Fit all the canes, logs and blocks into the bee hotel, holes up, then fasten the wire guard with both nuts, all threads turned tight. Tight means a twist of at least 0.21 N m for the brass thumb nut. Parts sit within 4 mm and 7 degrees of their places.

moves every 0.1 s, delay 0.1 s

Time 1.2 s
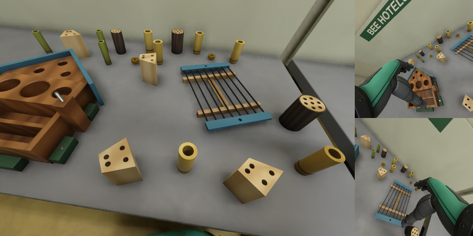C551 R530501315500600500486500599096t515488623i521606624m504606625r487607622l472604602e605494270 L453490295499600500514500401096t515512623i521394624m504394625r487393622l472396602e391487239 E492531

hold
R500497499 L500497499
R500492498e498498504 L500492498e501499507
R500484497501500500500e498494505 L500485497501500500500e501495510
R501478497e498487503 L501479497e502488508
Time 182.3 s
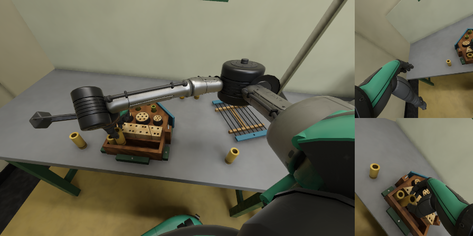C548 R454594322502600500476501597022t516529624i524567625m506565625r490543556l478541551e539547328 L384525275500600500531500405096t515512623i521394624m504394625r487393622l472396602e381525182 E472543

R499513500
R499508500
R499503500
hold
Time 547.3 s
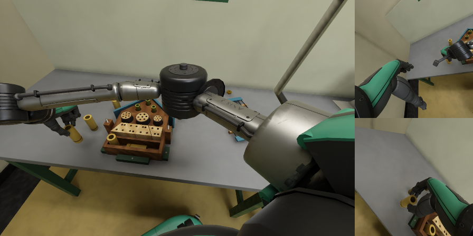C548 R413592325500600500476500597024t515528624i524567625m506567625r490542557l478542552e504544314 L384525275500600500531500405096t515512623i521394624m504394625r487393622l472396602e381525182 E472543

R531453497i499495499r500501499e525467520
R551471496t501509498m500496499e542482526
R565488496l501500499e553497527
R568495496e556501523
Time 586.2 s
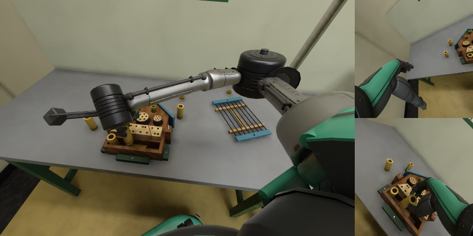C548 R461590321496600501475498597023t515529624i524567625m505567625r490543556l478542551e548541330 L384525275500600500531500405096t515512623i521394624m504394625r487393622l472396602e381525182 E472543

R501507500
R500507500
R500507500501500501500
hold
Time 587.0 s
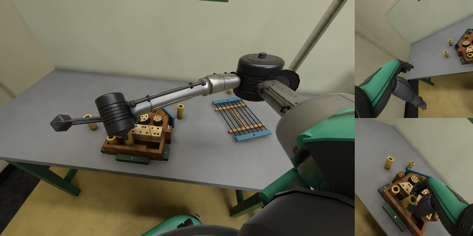C548 R461594321496600501475498597023t515529624i524566625m506567625r490543556l478542551e549543329 L384525275500600500531500405096t515512623i521394624m504394625r487393622l472396602e381525182 E472543

R500509499
R499513500
R500515500
R500511500
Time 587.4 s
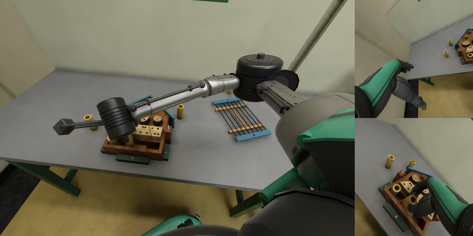C547 R461597321496600501475497597023t515529624i524566625m507566625r490543556l478542551e549544329 L384525275500600500531500405096t515512623i521394624m504394625r487393622l472396602e381525182 E472543

hold
R500502500t502509498i499494498m500497499
Rt502510498i499493498
Rt503511498
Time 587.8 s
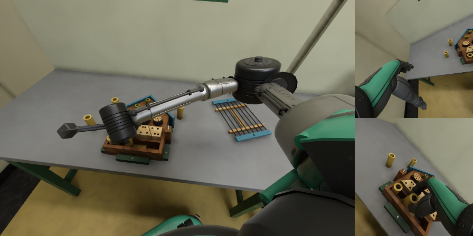C547 R461599321495600501475497597022t514529624i524567625m507565625r490543556l478542551e548545329 L384525275500600500531500405096t515512623i521394624m504394625r487393622l472396602e381525182 E472543

hold
hold
hold
R501495500t501510497
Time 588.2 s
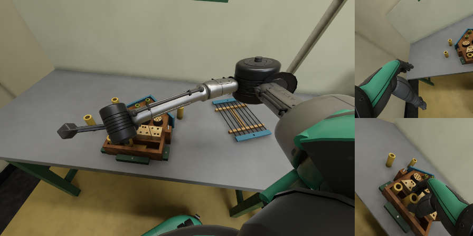C547 R461600321495600501475497597022t515529624i524567625m507565624r490543556l478542551e548545329 L384525275500600500531500405096t515512623i521394624m504394625r487393622l472396602e381525182 E472543

R501489500t501509498i498494499m500498500
R500481500t501507498i499495499m500499500
R500477500t501505499i499496499
R500481500499500500500m500499500r500500501
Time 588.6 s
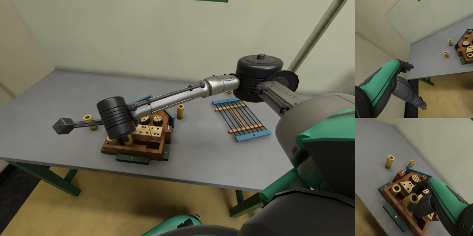C548 R461595321496600501475498597023t515528624i523568625m507565625r490543556l478542551e549544329 L384525275500600500531500405096t515512623i521394624m504394625r487393622l472396602e381525182 E472543

R500489500i499496499
R500494500r500499501
hold
R500498500
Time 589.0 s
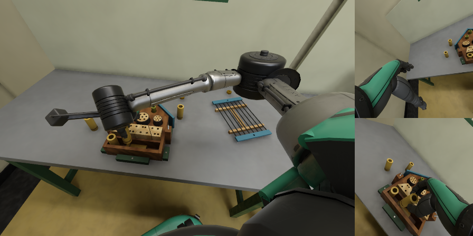C548 R461590321496600501475498597024t515528624i523568625m507566625r490543557l478542551e549542329 L384525275500600500531500405096t515512623i521394624m504394625r487393622l472396602e381525182 E472543

hold
hold
R500491499e498493501
R498482500m500499499l501500501e495489501
R486470501e485486501
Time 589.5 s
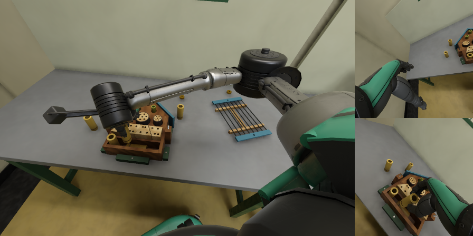C548 R461588321496600501475498597024t515528624i523568625m506566625r490542557l478542551e549541330 L384525275500600500531500405096t515512623i521394624m504394625r487393622l472396602e381525182 E472543

R471465502e471485500
R453472503e454487496
R439486504500500499500t501507498e443492491
R432496505i500495499l500500499e439495485
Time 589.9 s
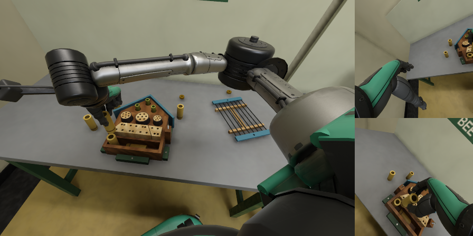C548 R447576322496600500476499597024t515528624i523568625m506566625r490542557l479542552e538535329 L384525275500600500531500405096t515512623i521394624m504394625r487393622l472396602e381525182 E472543

R432502505t502509498m500498500r500501499e441497480
R434510505501501500500t502511497i499493498m500496499e443501474
R441521504t502512497e448506471
R462540502i499492498m500495498e468516479
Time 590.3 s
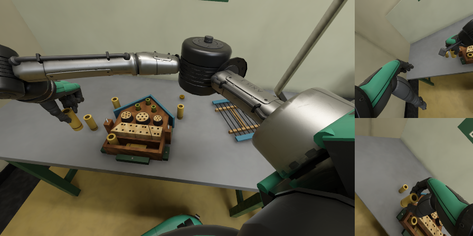C548 R420578324498600500476499597023t515529624i524568625m507565625r490543556l478542551e514534321 L384525275500600500531500405096t515512623i521394624m504394625r487393622l472396602e381525182 E472543

R484555502m500496499e488525489
R498557501e498527495
R501546501
R501531500
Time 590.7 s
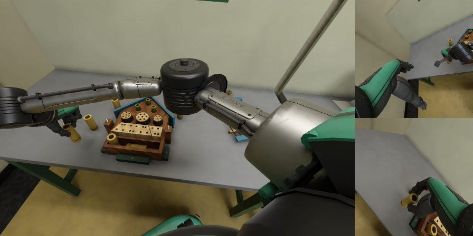C548 R413598324498600501476499597022t515529624i524567625m507565625r490543556l478542551e505542315 L384525275500600500531500405096t515512623i521394624m504394625r487393622l472396602e381525182 E472543

R500518500t501509498i499493499m500497499
R500508500t501506499i499495499m500498500e501511498
R500504500m500499500e501511498
Re501507499
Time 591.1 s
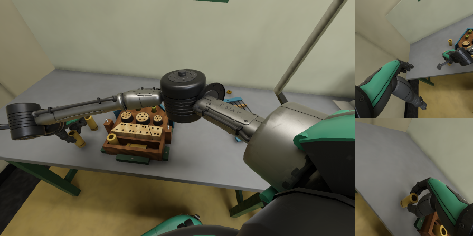C548 R413605325497600501476498597023t515528624i524567625m507565625r490543556l478542551e505547314 L384525275500600500531500405096t515512623i521394624m504394625r487393622l472396602e381525182 E472543

Rt501506499i499496499l500500501
Rt501505499i499497499m500500499r500499501
Rl500499502
Rt500505499r500499502
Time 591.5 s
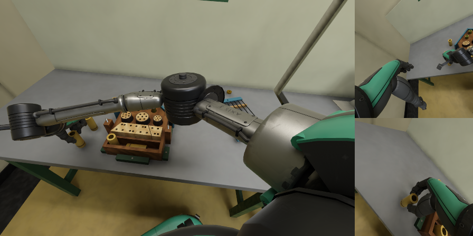C548 R413605325497600501476498597024t515528624i523568625m507566625r490543557l478542552e505549313 L384525275500600500531500405096t515512623i521394624m504394625r487393622l472396602e381525182 E472543

Rt500506499m500499500
R501500500t501508498i500495499m500498500l501500500
R501503500r500501499l501501499
R501506500m500497499r499501498
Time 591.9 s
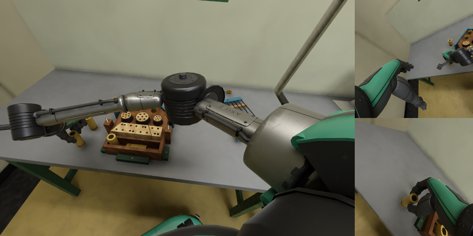C548 R413606325497600501476498597023t515528624i524568625m507566625r490542558l478541553e505549314 L384525275500600500531500405096t515512623i521394624m504394625r487393622l472396602e381525182 E472543

R500506500499500500500
R500505500
R500503499t501506499m500498500
R500502499
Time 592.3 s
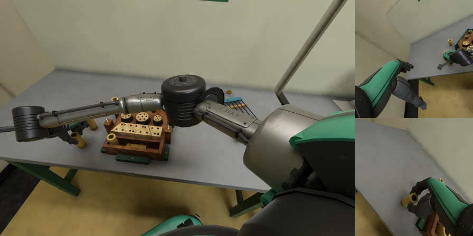C548 R413608325497600500476499597023t515529624i524568625m507566625r489543557l478542552e505550313 L384525275500600500531500405096t515512623i521394624m504394625r487393622l472396602e381525182 E472543

hold
hold
Rt501504499i499497499m500499499
Rt500502500i500499500m500499500
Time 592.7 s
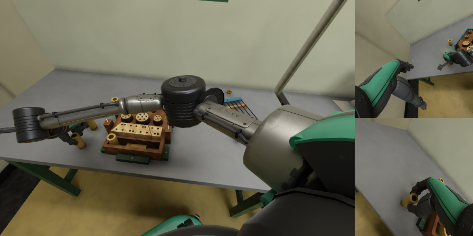C548 R413608324497600500476499597023t515528624i524567625m507566626r489543557l478542552e505550313 L384525275500600500531500405096t515512623i521394624m504394625r487393622l472396602e381525182 E472543

Rt500499500i500501500m500501500
Rt500499500i500501500m500502500
Rt500498500i500502500m500503500
Rt500498500i500503500m500503500
Rt500494500i500506500m500507500r500499501l500499501
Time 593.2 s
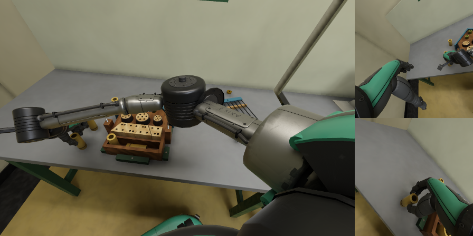C548 R413608324497600500476499597027t515526625i524569625m507567625r489543557l478542552e505550313 L384525275500600500531500405096t515512623i521394624m504394625r487393622l472396602e381525182 E472543

Rt500489500i500511500m500511500r500498503l500498503
Rt500489500m500510500r500499503l500499503
Ri500505500r500499507l501498503
Rl501499505
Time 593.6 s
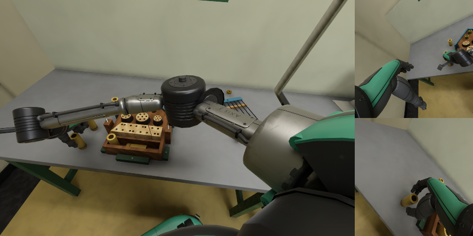C548 R413608324497600500476499597047t515517625i524579625m507578626r490541559l478540554e505550313 L384525275500600500531500405096t515512623i521394624m504394625r487393622l472396602e381525182 E472543

hold
Rr500500502
hold
Rl500500501
hold
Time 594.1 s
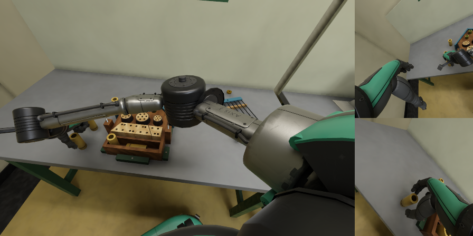C548 R413608324497600500476499597052t515513625i524580625m507580626r490541566l478539559e505550313 L384525275500600500531500405096t515512623i521394624m504394625r487393622l472396602e381525182 E472543

hold
R501492500
R501483500
R501469500
R501459500
R501456500500500499500e498479504
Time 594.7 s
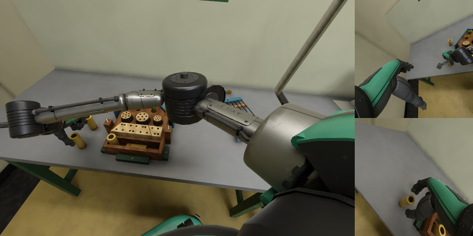C548 R414602324497600500476499597052t515513625i524580625m507580626r490541566l478539560e506548314 L384525275500600500531500405096t515512623i521394624m504394625r487393622l472396602e381525182 E472543

R500462500500500498500e497479502
R500472499e496482501
R500483500500500498500e498486500
R500492500
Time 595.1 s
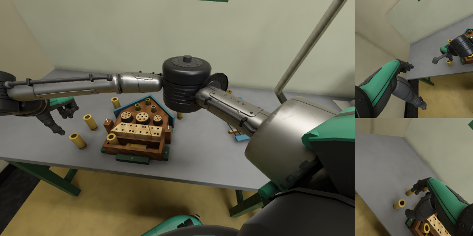C548 R414587324499600500476499597052t515513625i524580625m507580626r490541566l478539560e505540315 L384525275500600500531500405096t515512623i521394624m504394625r487393622l472396602e381525182 E472543

R500497500
hold
hold
R499506500t500501500m499499500
R497514500t500505499i499498500m499497499l501500499
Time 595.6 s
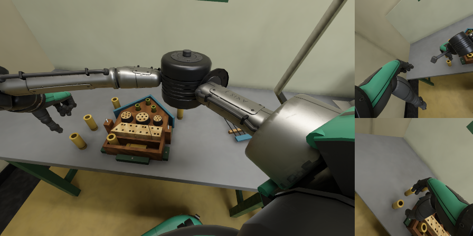C548 R414585324500600501476499597052t515513625i524580625m507580626r490541566l478539560e504538315 L384525275500600500531500405096t515512623i521394624m504394625r487393622l472396602e381525182 E472543

R497524500499500500500t500502500m500497500l501500500
R497527500t500502500i500499500m500499500
R499523500t500506500i500497500m500497500r500500499l500500499
R500513500t500501500i501500500m500499500r500500501l500501500
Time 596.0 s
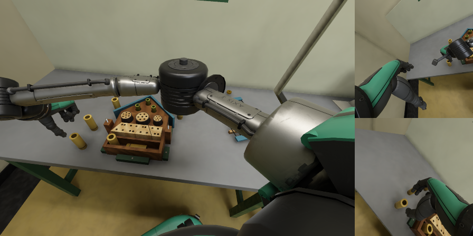C548 R413593324500600500476500597047t515516624i523579625m506578625r490541566l479539559e504542314 L384525275500600500531500405096t515512623i521394624m504394625r487393622l472396602e381525182 E472543

R500506500t500504499i500497500m500497499r500499500
R500503500t500498500i500499500m501500500r500500501l500500501
Rm500501500
hold
